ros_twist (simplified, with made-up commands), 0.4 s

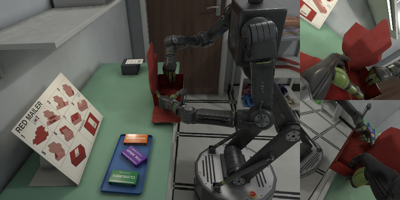R 394 -123 866, 0 -8 -100, 6 100 -8, 12, tips 15 34 123, 24 61 124, 6 62 124, -10 41 59, -21 41 54. L 410 79 891, 0 -100 -8, -100 0 2, 77, tips 21 18 121, 23 -103 125, 6 -44 74, -10 -41 66, -21 -39 59. Base. Camera 308 1133 1517, 16 -83 -53, -99 -13 -8

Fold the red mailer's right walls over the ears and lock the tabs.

right_twist: {linear: {x: 0.000, y: -0.001, z: 0.001}, angular: {x: 0.00, y: 0.00, z: 0.00}}
right_gripper: {position: 0.000}
right_thumb: {thumb_x: 0.000, thumb_y: 0.007, thumb_z: -0.001}
right_index: {index_x: 0.000, index_y: 0.000, index_z: 0.000}
right_middle: {middle_x: 0.001, middle_y: -0.002, middle_z: 0.002}
right_ring: {ring_x: 0.001, ring_y: 0.004, ring_z: -0.006}
right_little: {little_x: -0.002, little_y: 0.003, little_z: -0.006}
left_twist: {linear: {x: 0.000, y: 0.000, z: 0.000}, angular: {x: 0.00, y: 0.00, z: 0.00}}
left_gripper: {position: 0.078}
left_thumb: {thumb_x: 0.000, thumb_y: 0.000, thumb_z: 0.000}
left_index: {index_x: 0.000, index_y: 0.000, index_z: 0.000}
left_middle: {middle_x: 0.000, middle_y: 0.000, middle_z: 0.000}
left_ring: {ring_x: 0.000, ring_y: 0.000, ring_z: 0.000}
left_little: {little_x: 0.000, little_y: 0.000, little_z: 0.000}
cmd_vel: {linear: {x: 0.000, y: 0.000}, angular: {z: 0.000}}
